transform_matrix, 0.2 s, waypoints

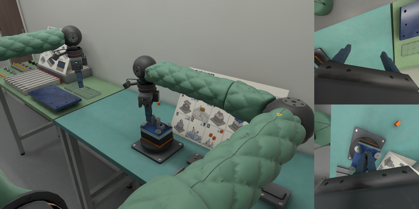R 741 72 982, 0 -1 -100, 95 32 0, 7. L 785 459 1064, 0 0 -100, 71 71 0, 88. Camera 6 -388 1487, 77 44 -46, 47 -88 -5
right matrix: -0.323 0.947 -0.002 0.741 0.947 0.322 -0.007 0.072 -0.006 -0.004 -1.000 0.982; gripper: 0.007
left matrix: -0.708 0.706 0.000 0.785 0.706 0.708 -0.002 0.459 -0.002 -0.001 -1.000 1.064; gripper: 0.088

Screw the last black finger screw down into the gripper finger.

right matrix: -0.014 1.000 0.000 0.742 1.000 0.014 0.000 0.073 0.000 0.000 -1.000 0.981; gripper: 0.000
left matrix: -0.708 0.706 0.000 0.785 0.706 0.708 -0.002 0.460 -0.002 -0.001 -1.000 1.064
